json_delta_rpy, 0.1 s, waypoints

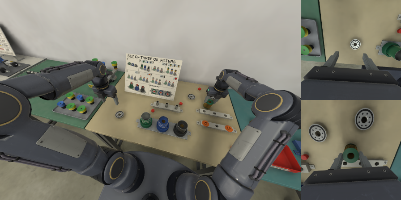R 595 -280 61, 0 0 -100, 10 -100 0, 51. L 354 350 152, 0 0 -100, 0 -100 0, 77. Base. Camera 47 20 621, 62 16 -77, 25 -97 0

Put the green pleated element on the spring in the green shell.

{"right": {"position": {"x": -19.8, "y": 36.1, "z": 30.0}, "rotation": {"roll": 0.0, "pitch": -0.5, "yaw": -0.1}, "grip": 0.41}, "left": {"position": {"x": 0.0, "y": 0.0, "z": 0.1}, "rotation": {"roll": -0.1, "pitch": 0.0, "yaw": -0.1}}, "base": {"forward": 0.5, "left": 0.0, "turn_left": 0.0}}
